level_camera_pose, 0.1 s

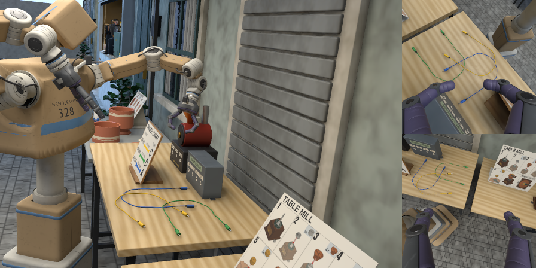R -293 242 1173, 53 81 25, 51 -7 -86, 126, tips 0 -74 146, 0 74 147. L -55 413 1712, -24 86 -46, -95 -11 29, 45, tips 0 31 130, 0 -31 131. Base. Camera 710, 2 23 97, 100 -9 0
R427561543553581525551493414126t500500500i500500500 L486603678476586454405489529045t500500500i500500500 B500500500

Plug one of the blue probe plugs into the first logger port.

L487604678475586455405489530045
